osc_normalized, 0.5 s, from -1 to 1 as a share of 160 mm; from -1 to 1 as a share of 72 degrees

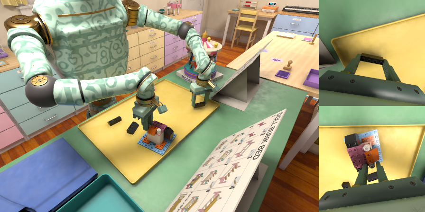R 496 -54 101, -1 1 -100, 21 -98 -1, 25. L 528 291 37, 0 -1 -100, -46 -89 0, 63. Base. Camera 883 -383 598, -55 56 -62, 72 69 -1

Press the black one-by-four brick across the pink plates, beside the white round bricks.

[0.002, -0.208, 0.212, 0.000, -0.002, -0.167, 0.55, -0.014, -0.714, 0.327, -0.001, -0.002, -0.254, 0.04, 0.000, 0.000, 0.000]
